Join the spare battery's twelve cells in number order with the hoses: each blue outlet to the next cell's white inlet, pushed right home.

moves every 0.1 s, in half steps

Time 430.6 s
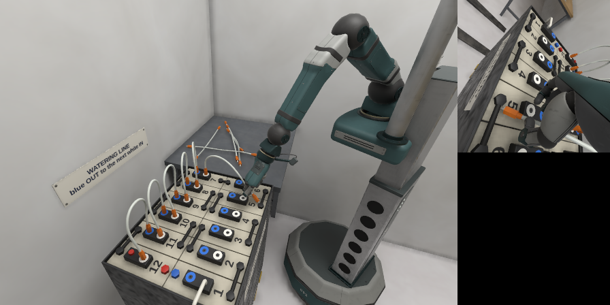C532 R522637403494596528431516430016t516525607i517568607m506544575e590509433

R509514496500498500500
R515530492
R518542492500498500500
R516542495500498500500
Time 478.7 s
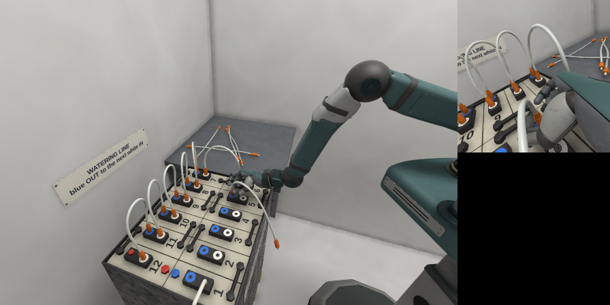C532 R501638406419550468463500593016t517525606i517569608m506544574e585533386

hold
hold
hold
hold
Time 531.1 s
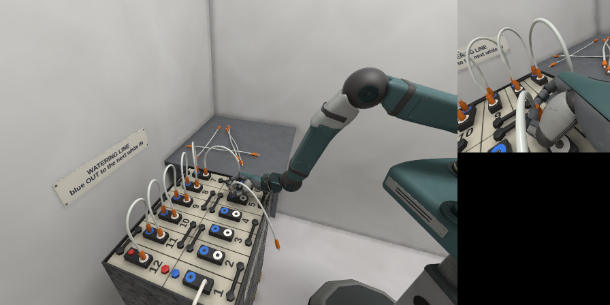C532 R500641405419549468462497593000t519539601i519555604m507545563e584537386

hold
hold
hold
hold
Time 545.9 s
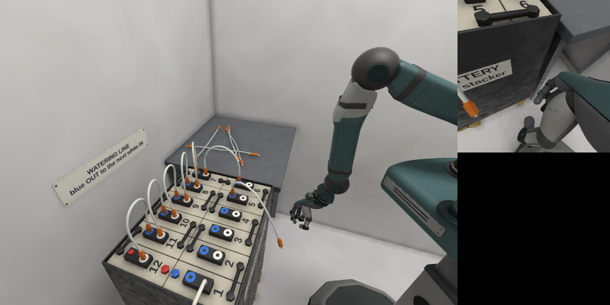C532 R566669387476584452474542587016t518525606i517569608m507544574e589526388

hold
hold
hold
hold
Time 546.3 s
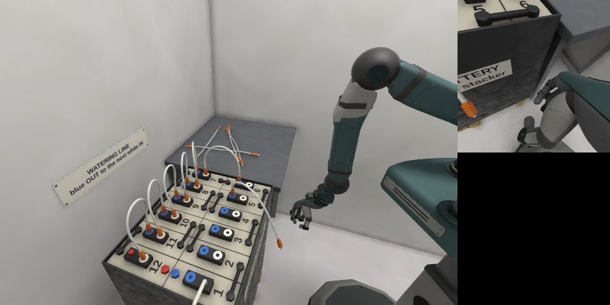C532 R566669387476584452474542587016t518525606i517569608m507544574e589526388

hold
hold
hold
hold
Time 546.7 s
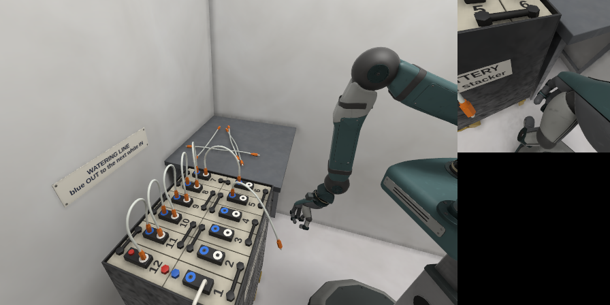C532 R566669387476584452474542587016t518525606i517569608m507544574e589526388

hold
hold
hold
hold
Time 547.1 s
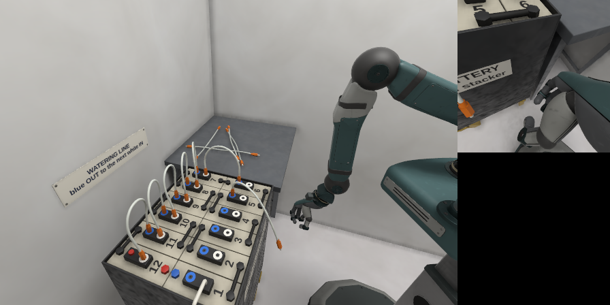C532 R566669387476584452474542587016t518525606i517569608m507544574e589526388

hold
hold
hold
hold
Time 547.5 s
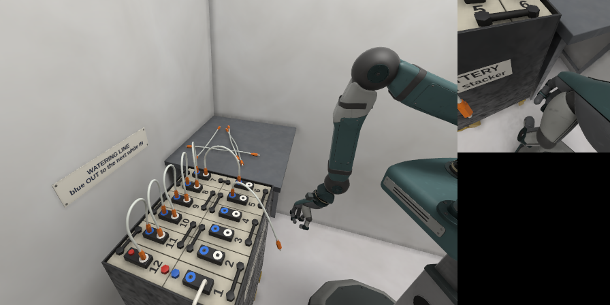C532 R566669387476584452474542587016t518525606i517569608m507544574e589526388

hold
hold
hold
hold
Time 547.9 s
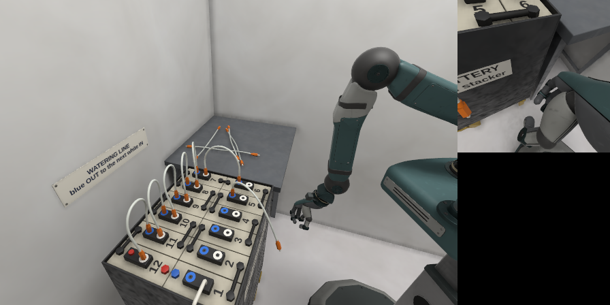C532 R566669387476584452474542587016t518525606i517569608m507544574e589526388

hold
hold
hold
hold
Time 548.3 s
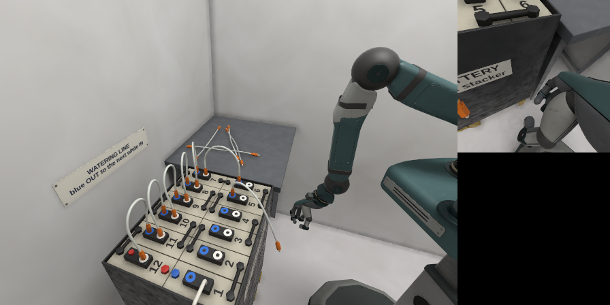C532 R566669387476584452474542587016t518525606i517569608m507544574e589526388

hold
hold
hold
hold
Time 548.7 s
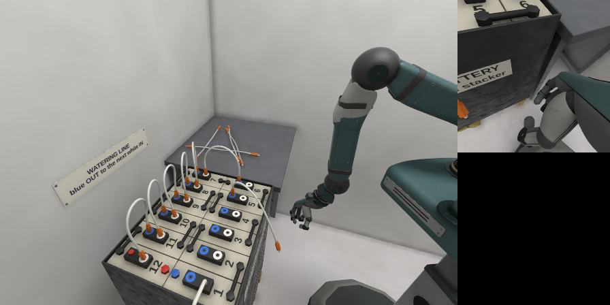C532 R566669387476584452474542587016t518525606i517569608m507544574e589526388

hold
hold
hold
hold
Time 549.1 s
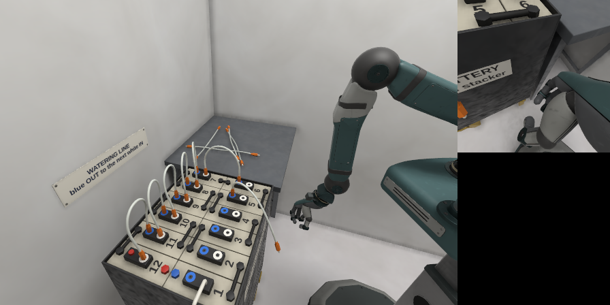C532 R566669387476584452474542587016t518525606i517569608m507544574e589526388

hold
R491502488500502509500
R479504475499506518500
R471506461499508527500
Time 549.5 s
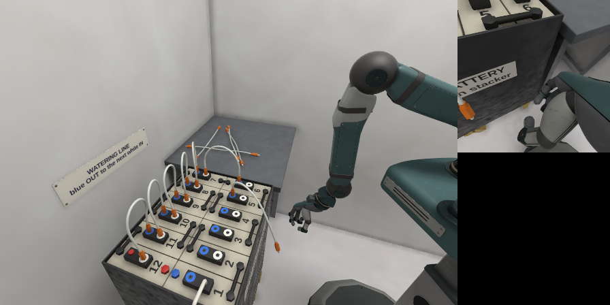C532 R562670384468582452473540587016t518525606i517569608m507544574e587528386

R465508456496510532500
R460510451493510537500
R460510451491510538500
R464510458491508534500
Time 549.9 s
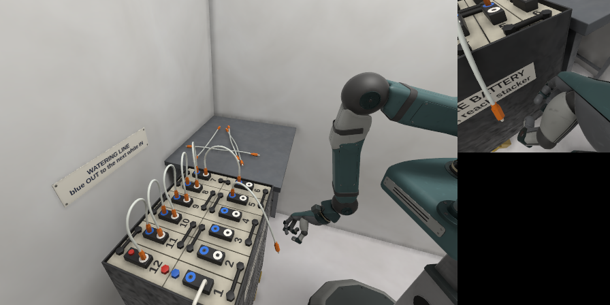C532 R554671375446569452469537588016t518525606i517569608m507544574e581538379

R468510467489508528500
R475506479491506520500
R482504488495504513500
R490502493498502508500
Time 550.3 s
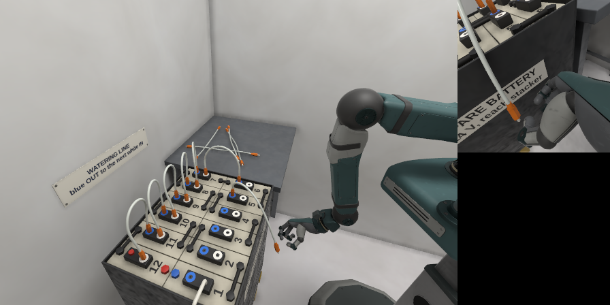C532 R548672371436559451467537587016t518525606i517569608m507544574e579546375

hold
hold
hold
R486502492499498502500
R470502484498496504500
